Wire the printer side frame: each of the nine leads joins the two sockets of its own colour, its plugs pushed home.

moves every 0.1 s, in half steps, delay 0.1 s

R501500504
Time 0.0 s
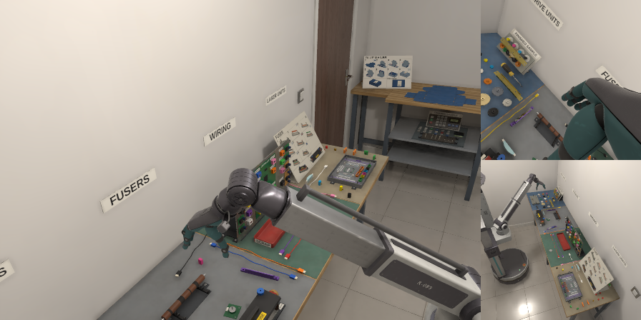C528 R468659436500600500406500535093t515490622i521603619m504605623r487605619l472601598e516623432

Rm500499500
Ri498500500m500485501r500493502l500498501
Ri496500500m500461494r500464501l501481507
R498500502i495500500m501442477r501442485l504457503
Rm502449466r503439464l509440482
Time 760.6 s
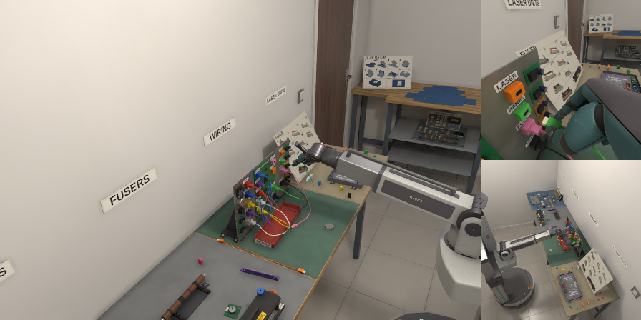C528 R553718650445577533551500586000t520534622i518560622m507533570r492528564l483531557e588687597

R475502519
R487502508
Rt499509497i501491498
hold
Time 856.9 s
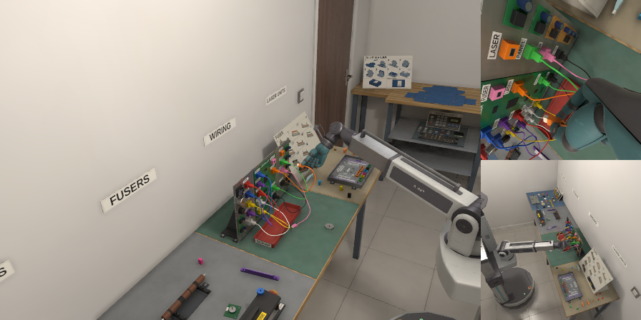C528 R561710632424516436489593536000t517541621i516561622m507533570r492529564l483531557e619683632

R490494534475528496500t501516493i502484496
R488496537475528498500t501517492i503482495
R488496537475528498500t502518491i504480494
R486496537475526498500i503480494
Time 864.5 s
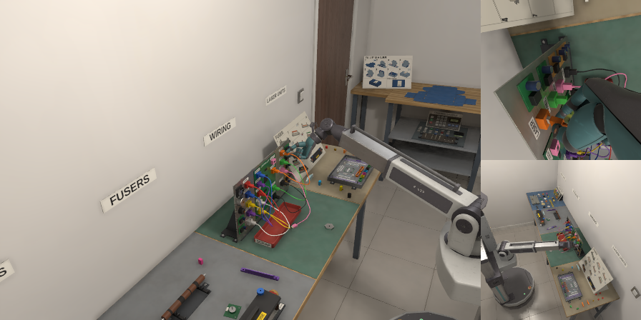C528 R547706657402504483503600500000t514542621i516562622m507533570r492529564l483531557e611682642

R498502498501512504500t503514494i502484495
R497502496500522510500i503484495
R497504494500526512500i503483495
R497504496500528510500t503512495i502484496
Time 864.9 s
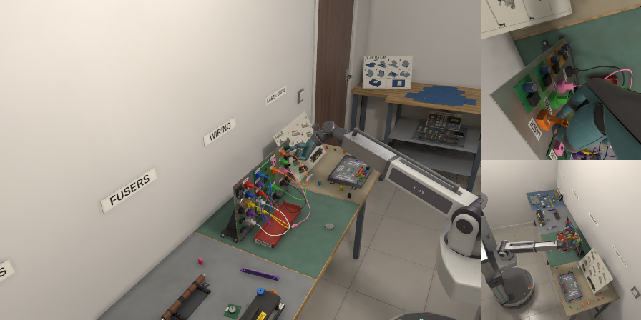C528 R547706657400499493499600500000t513542621i516562622m507533570r492529564l483531557e612683638

R497504496499526508500t503514494i502483495
R498502498499524508500t504514494
R498502498503518506500i503483495
R498502498505510503500
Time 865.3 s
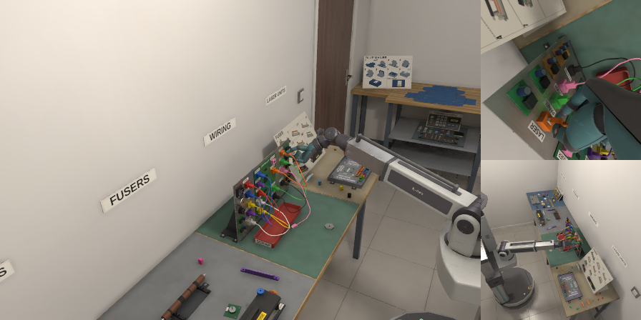C528 R547707656401493512493600501000t514542621i516562622m507533570r492529564l483531556e614687629

R498500502498500502500
R499498506492492501500
R499498506494494499500
R498498502500500498500
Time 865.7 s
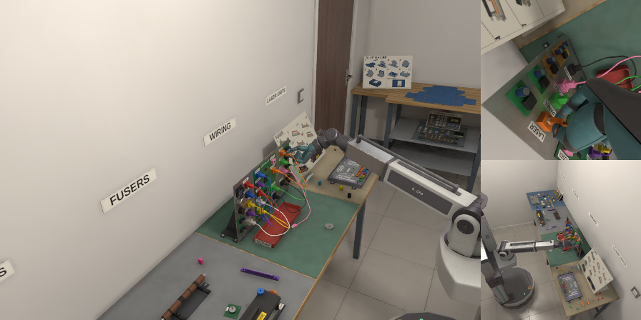C528 R547707656401492511492600499000t513542621i516562622m507533570r492529564l483531556e614688629

hold
R496500501502502500500
R496500503
hold
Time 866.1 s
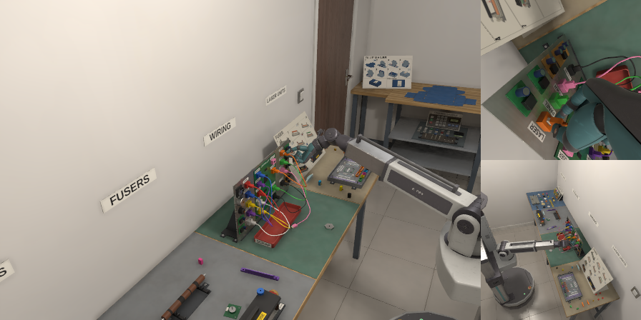C528 R547707656401493512492600500000t514542621i516562622m507533570r492529564l483531556e614687628

hold
Rt504516493i503481494
R499500504498500502500t504517492i503479493
hold
R499500506498500502500t504518492
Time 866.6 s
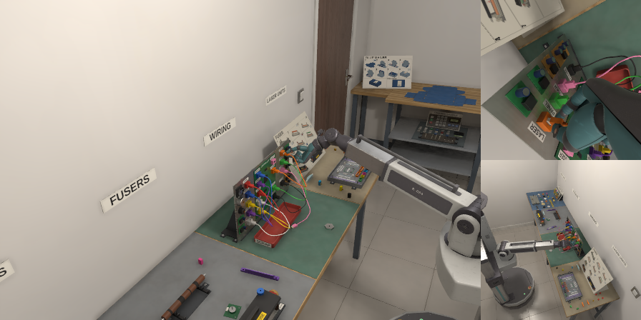C528 R547707656401492513492600499000t513542621i516561622m507533570r492529564l483531556e614688628

R497500507503496504500
R497502507507496507500
R496502503501504506500
R494500501493510505500
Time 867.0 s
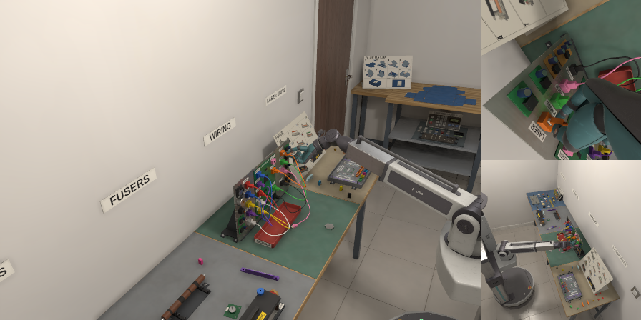C528 R547707657401488512488599501000t513542621i516562622m507533570r492529564l483531556e615690628

R494498503489500498500
R496498509488488492500
R496496509493494493500
R494498503502504498500
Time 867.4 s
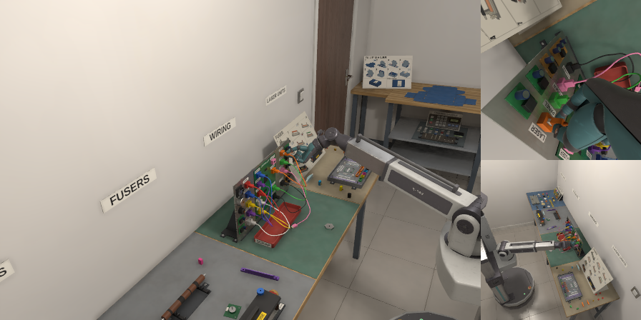C528 R547707657401492510491599493000t512542621i516562622m507533570r492529564l483531556e615688630

R492500501511510502500
R492502501513510506500
R495502505503498506500
R496500509492488501500
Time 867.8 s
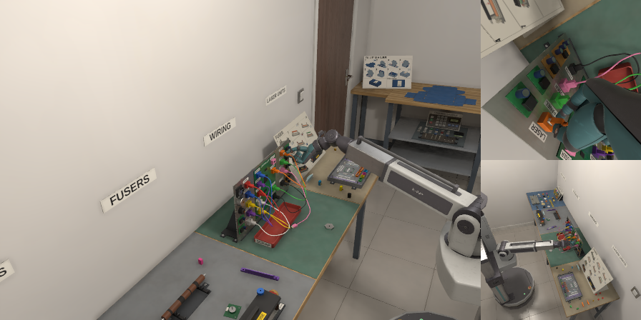C528 R547707656402489514489599499000t513542621i516562622m507533570r492529564l483531556e615689628

R496498509494494499500
R495498505502502500500
R494500503504504499500
hold
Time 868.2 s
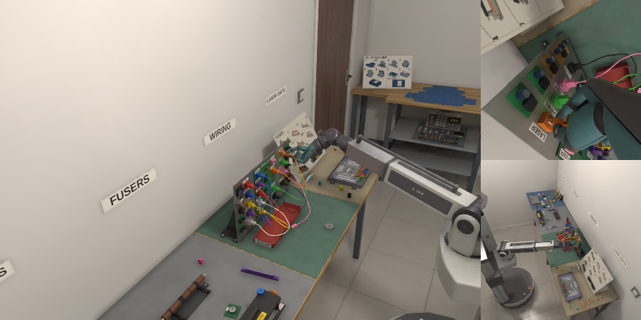C528 R547707657401490513489599497000t512542621i516562622m507533570r492529564l483531556e615689629

hold
R495500507500498500500
R495500507500496500500
R496500509500494502500
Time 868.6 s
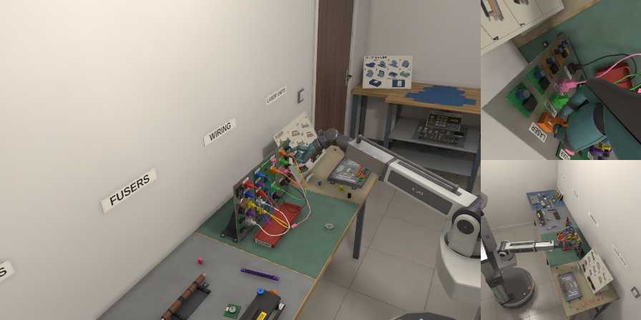C528 R547707657401490512490599497000t512542621i516562622m507533570r492529564l483531556e615689629

R496500509501494504500
R495500507500500500500
R493498505499506494500
R493498505500502498500
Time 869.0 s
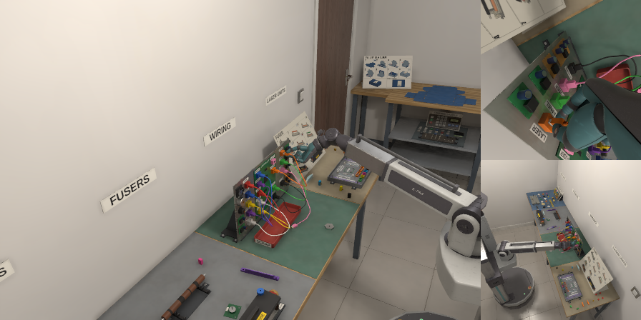C528 R547707657401491511490599496000t513542621i516562622m507533570r492529564l483531556e614688630

R495500505501494504500
R495500505500498502500
R494498503499508496500
R494498503500506498500
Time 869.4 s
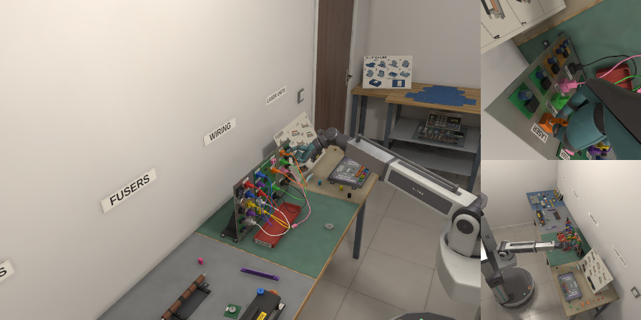C528 R547707658401491512491599496000t513542621i516562622m507533570r492529564l483531556e614688630

R492500503500498502500
hold
R495500505
hold
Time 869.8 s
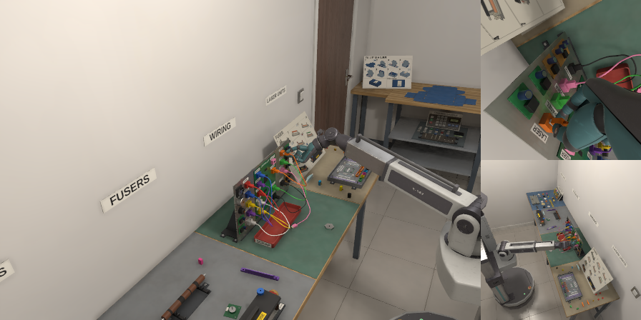C528 R547707658401490511490599496000t513542621i516562622m507533570r492529564l483531556e614688631

hold
hold
Rt505520490i504475491
R492500501t505523488i505472490
R492500501498502502500t506524487i505471489
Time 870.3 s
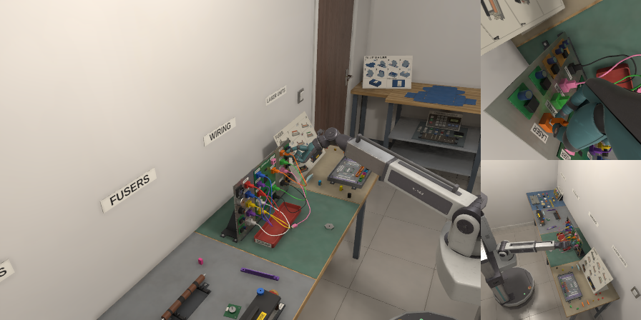C528 R547707657401490511490599496000t513543620i518562622m507533570r492529564l483531556e614688631

Ri503471488
R492498503501496496500
R492496503503492491500
R492498501500502500500
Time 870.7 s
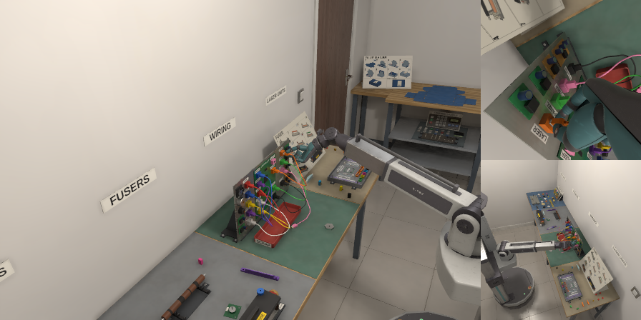C528 R547707658401492510492600496000t513543620i516561622m507533570r492529564l483531556e614688631

R490502500500510512500
R490500502501502504500
R493496505498492490500
R493498505499498496500
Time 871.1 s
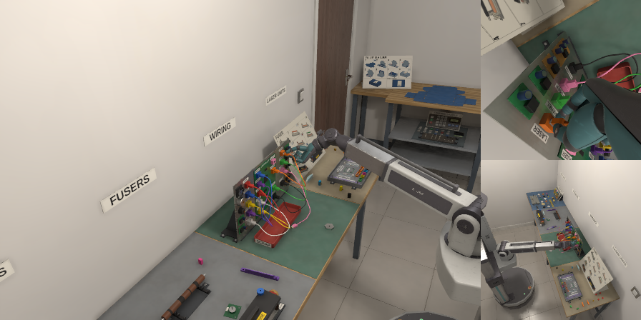C528 R546707658401492510492600495000t512543620i516561622m507533570r492529564l483531556e614687632

R492500501501508508500
R492500499501504508500
R491498504500496500500
hold
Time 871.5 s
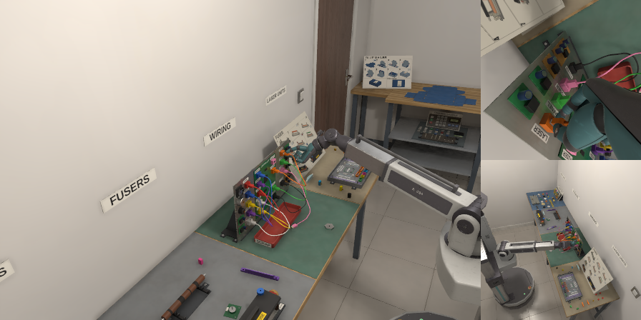C528 R546707658401490512489599496000t512543620i516562622m507533570r492529564l483531556e614689631

R492498503500498498500
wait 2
Rt507526486i506469487
R490498502t507527485i506467486
R490498500500502502500
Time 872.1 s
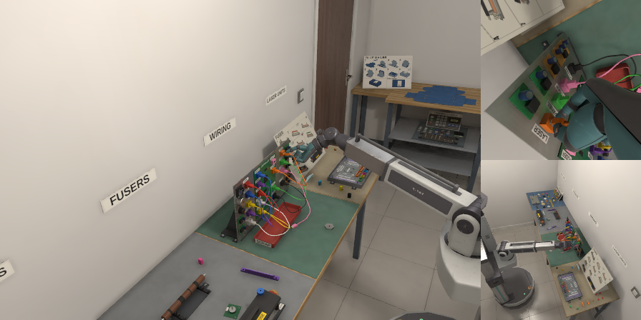C528 R546707658401491511490599495000t512543620i516562622m507533570r492529564l483531556e614688631

R490498500t507528484
R488498502500498498500
R489496504499494494500
R488498502500502500500
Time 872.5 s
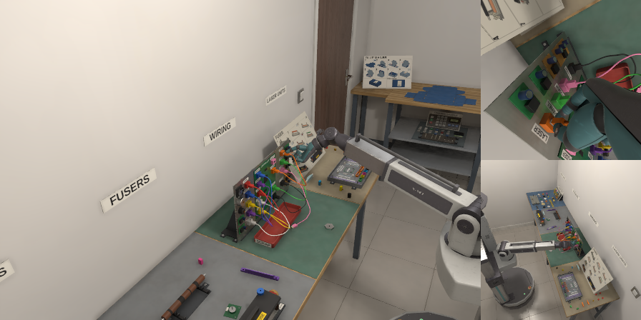C528 R546707658401493510492600495000t512544620i516562622m507533570r492529564l483531556e613687632

R488500500501510508500
R488498502500502502500
R489496506501490494500
R489498504500496498500
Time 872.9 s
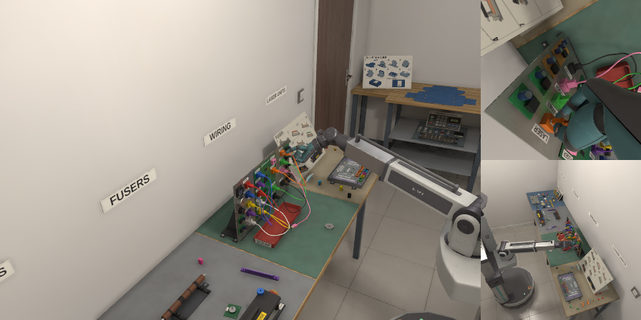C528 R546707658401492512491599495000t512544620i516562622m507533570r492529564l483531556e614688630

R488500502499506508500
R488498502501504506500
R488498502502498500500
R489498504502496498500
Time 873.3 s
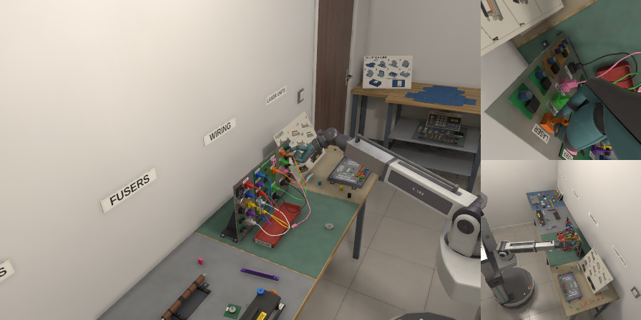C528 R546707658401491512490599495000t512544620i516562622m507533570r492529564l483531556e614688631

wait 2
R488498502
hold
R488498502500502502500
R488498500500504502500
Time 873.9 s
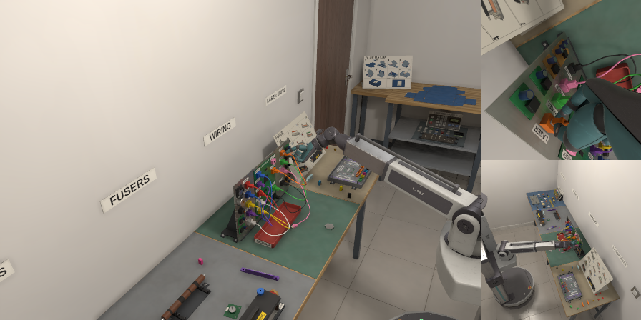C528 R546707658401491511491599495000t512544620i516562622m507533570r492529564l483531556e613688631

R486498499498504502500
R486498499498504502500
R486498501502504500500
R486496501506504497500
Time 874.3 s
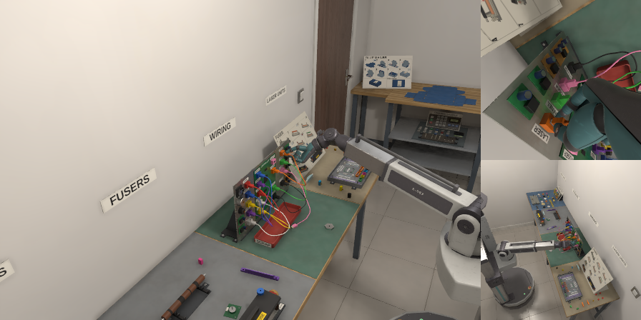C528 R546707658402491515490599495000t512544620i516562622m507533570r492529564l483531556e613688629

R486496501502500500500
R488498502
R489498504498498502500
hold
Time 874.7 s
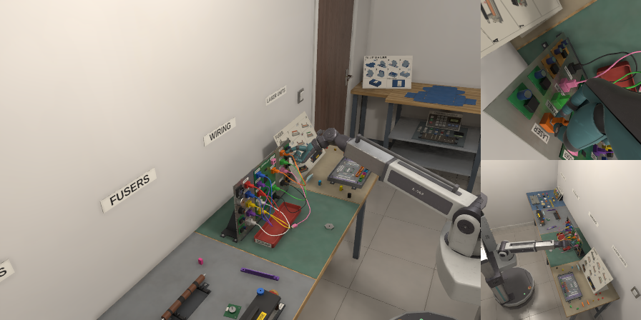C528 R546707657402491515491599495000t512544620i516562622m507533570r492529564l483531556e613688629

hold
R486496501i506465484
R486496499500502500500t508529483i507464484
R486496501501502504500i507464483
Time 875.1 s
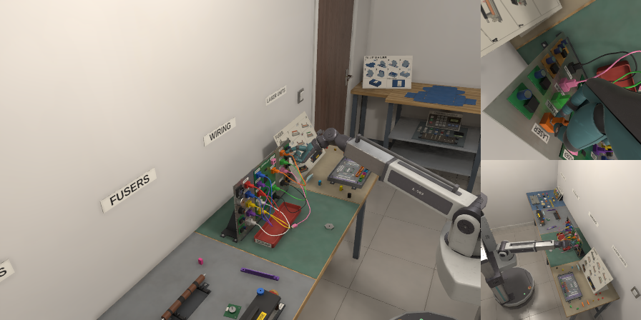C528 R546707657402492515491599495000t512544620i516562622m507533570r492529564l483531556e613688629

hold
R489496506500494502500
R489496508502490498500
R491496508501490496500
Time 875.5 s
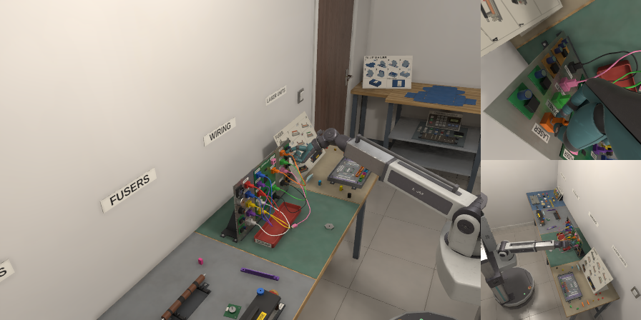C528 R546707658401491513491599495000t512544620i516562622m507533570r492529564l483531556e613688631

R491496508501494496500
R489496504502500500500
R487496498501506504500
R487498496499508508500
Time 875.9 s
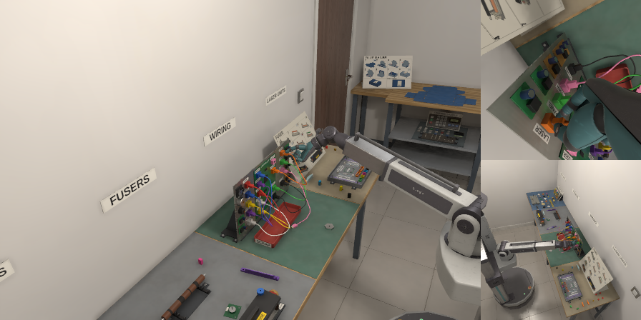C528 R546707658401492512492600495000t512544620i516562622m507533570r492529564l483531556e613687631

R487498496499508508500
R488496500500502502500
R491496504502494498500
hold
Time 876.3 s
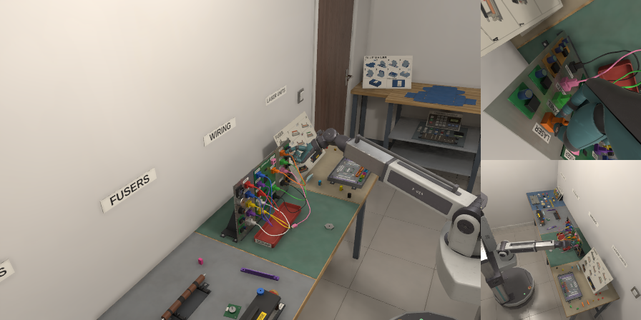C528 R545707658401491514490599495000t512544620i516562622m507533570r492529564l483531556e613688630

R491496504500498500500
hold
hold
hold
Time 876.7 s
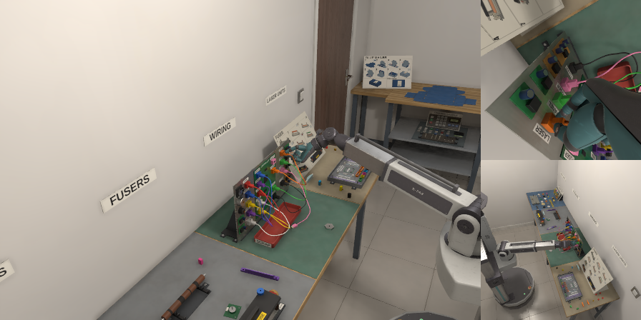C528 R545707658401492513491599495000t512544620i516562622m507533570r492529564l483531556e613688631

R488496500
R488498500500502500500
R488498502500500500500
R489496506500494498500
R489496504500498500500
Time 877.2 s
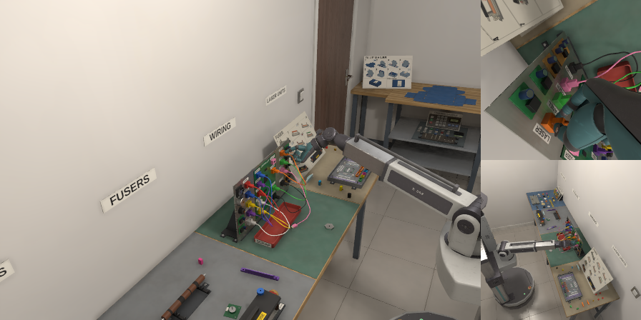C528 R545707658401492514491599495000t512544620i516562622m507533570r492529564l483531556e612687630

R486498501501504504500
R486498502500502502500
hold
R487498506500498500500
